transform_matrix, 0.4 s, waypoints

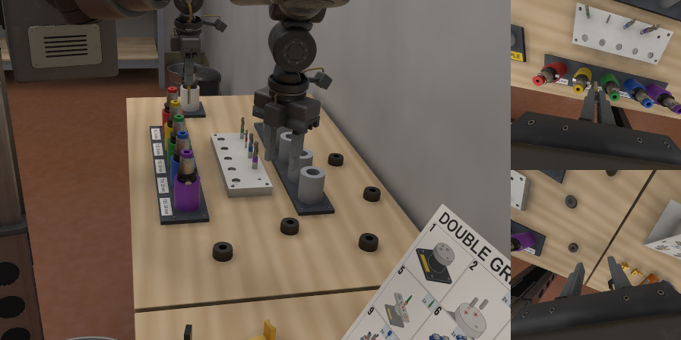R 380 -362 261, 0 0 -100, 49 -87 0, 43. L 375 168 229, 1 0 -100, -20 -98 0, 6. Base. Camera -64 -1193 738, 38 80 -47, 92 -40 6
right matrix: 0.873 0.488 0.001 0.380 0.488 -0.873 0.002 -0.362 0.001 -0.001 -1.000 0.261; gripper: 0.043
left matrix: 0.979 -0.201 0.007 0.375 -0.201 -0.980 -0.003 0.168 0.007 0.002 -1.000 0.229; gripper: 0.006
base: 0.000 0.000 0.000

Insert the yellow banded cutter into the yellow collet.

right matrix: 0.877 0.481 0.000 0.380 0.481 -0.877 0.000 -0.362 0.000 0.001 -1.000 0.261
left matrix: 0.980 -0.200 0.002 0.349 -0.200 -0.980 0.000 0.212 0.002 -0.001 -1.000 0.231; gripper: 0.000
